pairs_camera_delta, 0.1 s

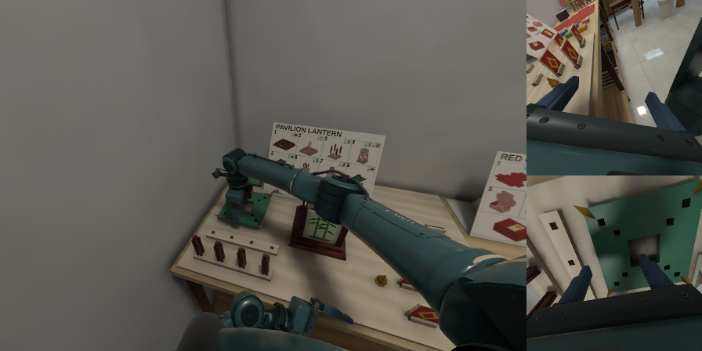R -79 123 684, 1 79 61, 25 -59 76, 78. L 154 362 400, 90 44 7, -41 88 -24, 110. Base. Camera 590, 0 -79 -62

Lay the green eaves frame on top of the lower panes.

R: position x=-3 y=+3 z=+3 rotation rx=+0.4 ry=+0.7 rz=+1.3 | L: position x=+0 y=+0 z=+0
